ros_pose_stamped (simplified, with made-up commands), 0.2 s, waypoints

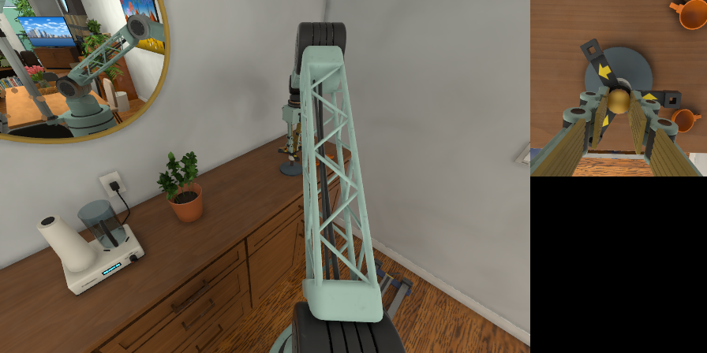R 703 -726 156, 0 0 -100, -12 -99 0, 27. Camera 41 149 778, 56 -56 -61, -70 -71 0
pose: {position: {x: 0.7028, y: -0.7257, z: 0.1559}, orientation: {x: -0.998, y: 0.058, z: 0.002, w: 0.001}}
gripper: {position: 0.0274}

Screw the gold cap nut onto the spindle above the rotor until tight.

pose: {position: {x: 0.7026, y: -0.7257, z: 0.1560}, orientation: {x: -0.998, y: 0.062, z: 0.003, w: 0.001}}
gripper: {position: 0.0437}
